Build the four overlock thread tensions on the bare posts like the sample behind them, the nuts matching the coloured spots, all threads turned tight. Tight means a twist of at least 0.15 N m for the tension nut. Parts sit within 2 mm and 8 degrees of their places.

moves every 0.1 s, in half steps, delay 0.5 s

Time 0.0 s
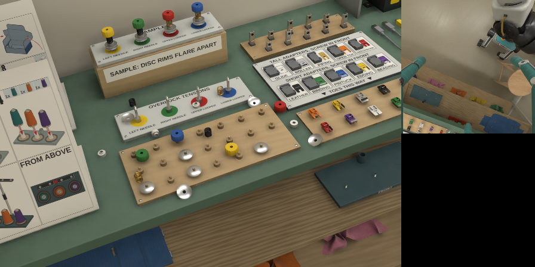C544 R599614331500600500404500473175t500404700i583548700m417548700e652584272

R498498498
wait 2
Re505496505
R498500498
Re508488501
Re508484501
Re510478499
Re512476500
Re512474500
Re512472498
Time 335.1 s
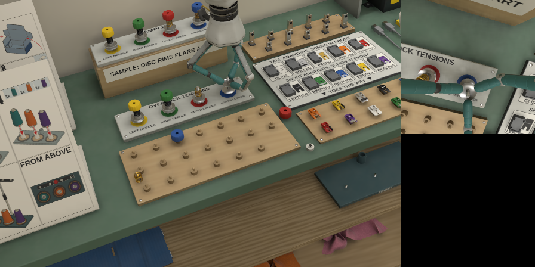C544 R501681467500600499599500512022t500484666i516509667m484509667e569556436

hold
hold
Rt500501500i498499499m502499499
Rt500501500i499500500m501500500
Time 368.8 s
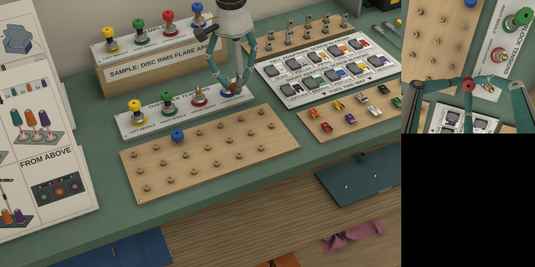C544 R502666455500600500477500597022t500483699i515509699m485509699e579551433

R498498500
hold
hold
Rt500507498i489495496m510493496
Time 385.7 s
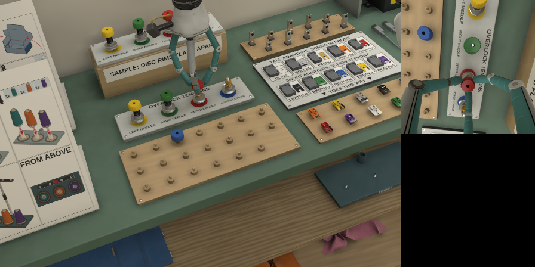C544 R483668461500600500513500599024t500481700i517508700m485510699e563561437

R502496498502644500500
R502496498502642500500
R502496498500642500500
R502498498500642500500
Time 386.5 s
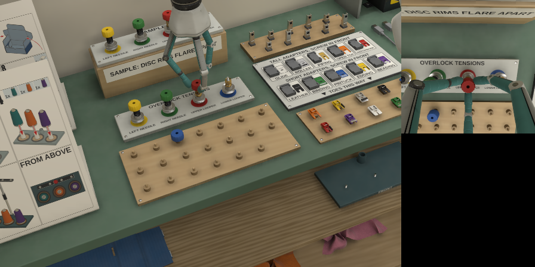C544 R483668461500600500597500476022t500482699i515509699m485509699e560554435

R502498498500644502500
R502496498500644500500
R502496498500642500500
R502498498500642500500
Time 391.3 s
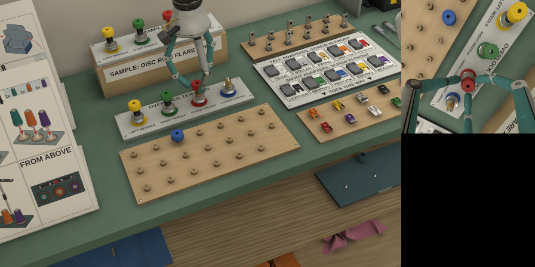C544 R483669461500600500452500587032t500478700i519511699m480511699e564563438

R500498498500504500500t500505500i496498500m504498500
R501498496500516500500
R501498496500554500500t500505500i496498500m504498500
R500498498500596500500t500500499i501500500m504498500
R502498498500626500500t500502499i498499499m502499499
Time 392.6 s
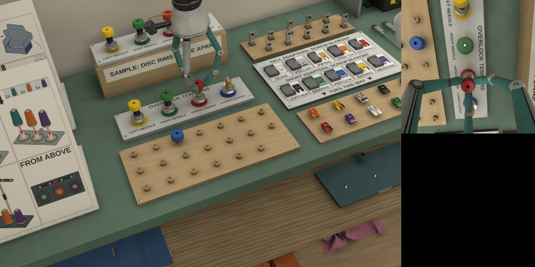C544 R483669461500600500533500595022t500482699i515509699m485509699e563561437

R502496498500644500500
R500496498500642500500t500510497
R500496498500642500500m511492496
R500496498500642500500i488492496m511491496
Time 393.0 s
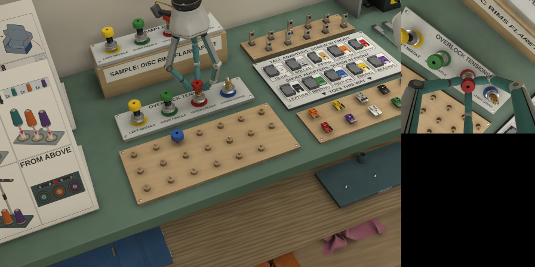C544 R483669461500600500592500539022t500483699i515509699m485509699e561557436

R502496498500642500500e478490495
R502498498500642500500t500510497i487492495m511491495
R502496498502644500500
R502498498502644500500t500511497i486492495m512490495
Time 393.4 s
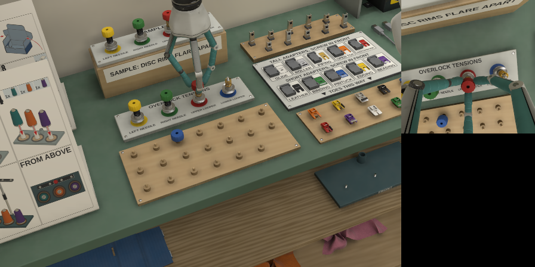C544 R483669461500600500590500457022t500483699i515509699m485509699e559554435

R500496498500642500500
R502496498500642500500
R502498498500642500500i486491495e469486488
R502498498500642500500
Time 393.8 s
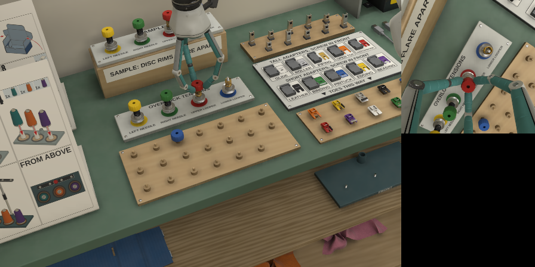C544 R483669461500600499528499404022t500483699i515509699m485509699e557550434

R502498498500642500500
R502498498500642500500
R502498498500636500500
R502498498502596502500
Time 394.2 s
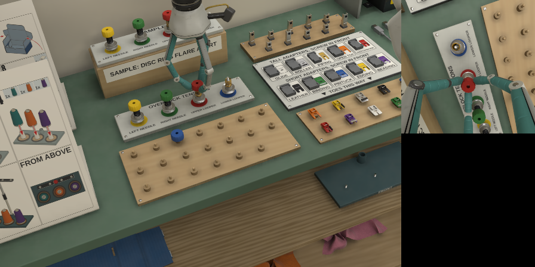C544 R483669461500600500447500415022t500483699i515509699m485509699e552545431

R502496498500552502500
hold
R502498498500504500500
hold
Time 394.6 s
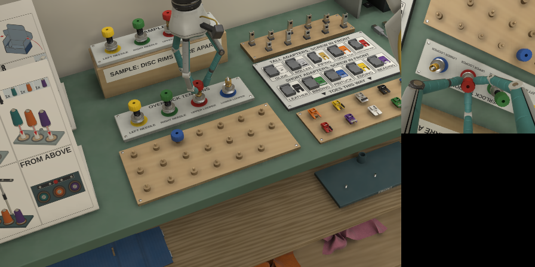C544 R483669461501600500401500483022t500482699i515509699m485509699e546540427

hold
hold
R502496498500496500500t500506498i493496498m507495498
R502496498500486500500t500501500i500500501m501500500
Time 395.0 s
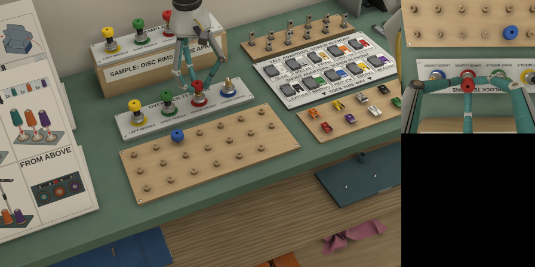C544 R483669461500600500401500515022t500482699i515509699m485508699e543537425

R502496498500446500500t500499500i501500500m499501500
R502496498500404500500t500499500i501500500m499501500
R502498498500374502500t500498499i502501499m498501499e538544533
R502498498500362500500t500498500i503501500m498501500
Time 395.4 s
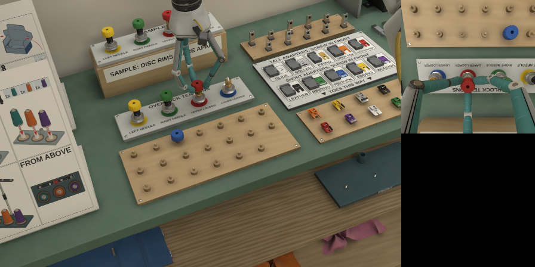C544 R483669461500600500401500515022t500482699i514509699m485508699e543537424

R502498498500358500500t500498500
R502496498500358500500m499501500
R502496498500358500500i501501500m499501500
R502496498500358500500
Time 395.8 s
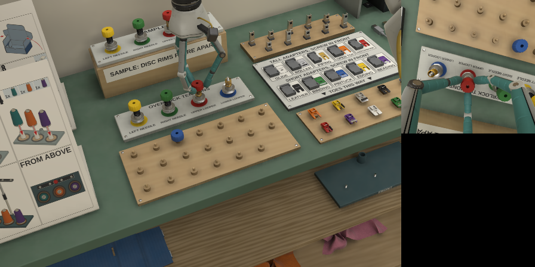C544 R483669461500600500402500479026t500480700i516510699m483509699e545538426

R504496499500358500500
R502498498500358500500
R502496498502358500500e520542519
R502496496502356500500
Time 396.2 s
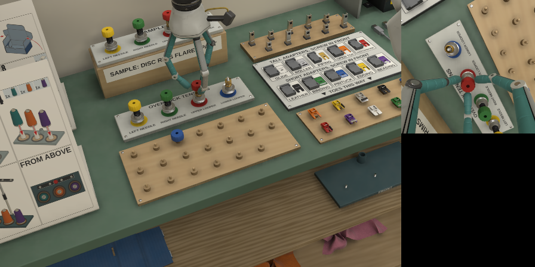C544 R483669461500600499449500414030t500478699i518511699m481510699e551544430

R502496496500356500500
R502498498500358500500
R502498498500358500500
R500498498500358500500
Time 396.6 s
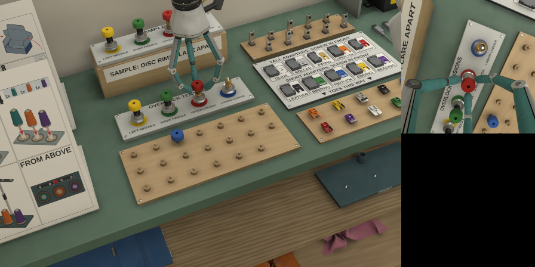C544 R483669461500600499531499405032t500478699i519511699m481511699e556549433

R502496498500356500500
R502496498500358500500
R502496498500358500500
R502498498500358500500e507532509
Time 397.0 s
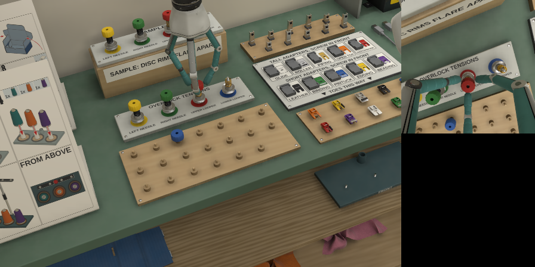C544 R483669461500600500592500460032t500478699i519511699m481511699e559554435

R502498498500356500500
R502498498500356500500
R502496496500358500500
R502496496500358500500
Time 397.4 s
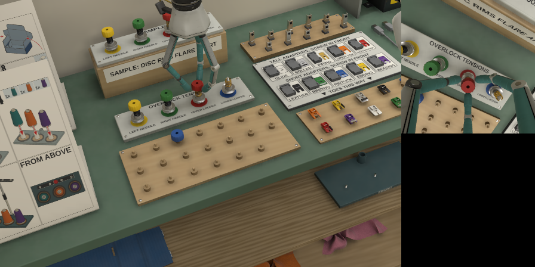C544 R483669461500600500591500542032t500478699i519511699m481511699e561557436

R502496496500358500500
R500498498500364500500
R500498498500404500500
R502498498500448500500
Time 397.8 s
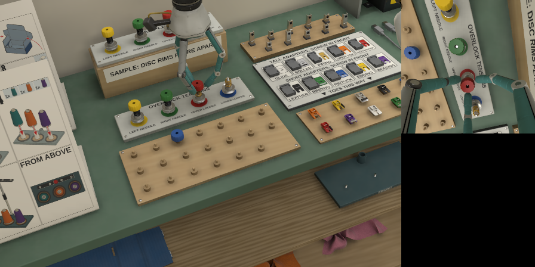C544 R483669461500600500529500596032t500478699i519511699m481511699e563560437

hold
hold
hold
hold
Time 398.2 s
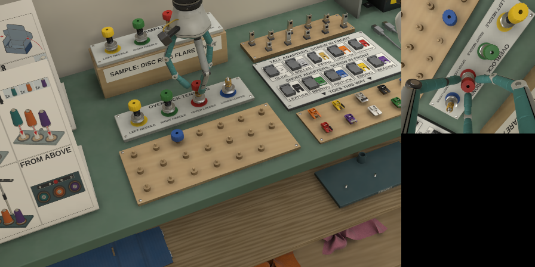C544 R483669461500600500450500587032t500478699i519511699m481511699e564562438

R500496498500504500500t500505500i496497500m504498500
R502496498500516500500e494514503
R502496498500554500500t500505500i496498500
R502496498500596500500t500499500i499500500m504498500
R500496498500626500500t500499500
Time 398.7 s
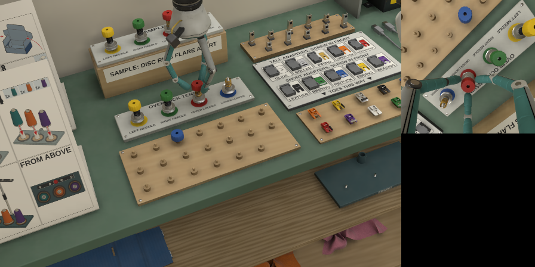C544 R483669461500600500439500579032t500478699i519511699m481511699e564563438

R500498498500638500500t500505499i494497499m503498499
R502498496500642500500t500514496i487492495m510492495
R502498496500642500500t500519494i480488492m518487492e488496498
R502496498500642500500t500516494i481489492
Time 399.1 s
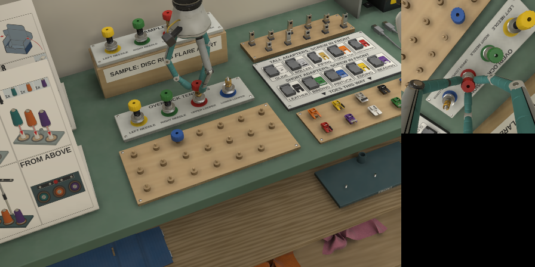C544 R483669461500600500454500589025t500482700i517509700m484509699e565563438

R502496498500642500500m516487493
R502496498502642500500i481490492m516486493
R502496498502642500500
R502496498502642500500
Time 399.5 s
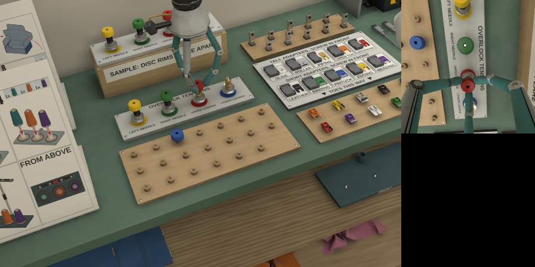C544 R483669461500600500532500595022t500483699i515508699m486510699e563561437

R502496498500644500500e484496498
R500496498500644500500
R500496498500642502500
R502496498500642500500
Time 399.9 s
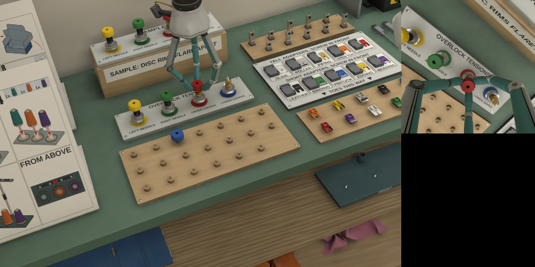C544 R483669461500600500592500540021t500483699i514509699m486510699e562558437

R500496498500642500500
R500496498500642500500
R500496498502642500500
R502496498502642500500t500516495i480488492m518485492
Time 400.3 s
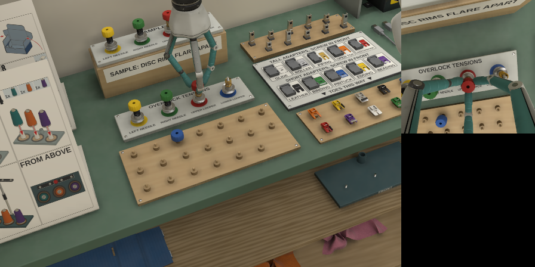C544 R483669461500600500591499458021t500483699i514509699m485509699e560555436

R500496498502640500500t500517495i479487491m519484491
R500496498500626500500t500518494i477487490m520483490e477490493
R502496498500608500500t500519494i476486490m521482490
R502496498500594502500t500522492i473485488m524481488
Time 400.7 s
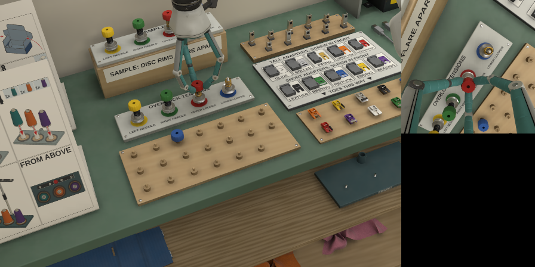C544 R483669461500600499530499405021t500483699i514509699m486509699e557551434

R502496498500588502500
R502496498500586500500i473486488m523481488
R502496498500586500500t500518494i477489491m519483491
R502496498500586500500t500515496i481491493m515485493
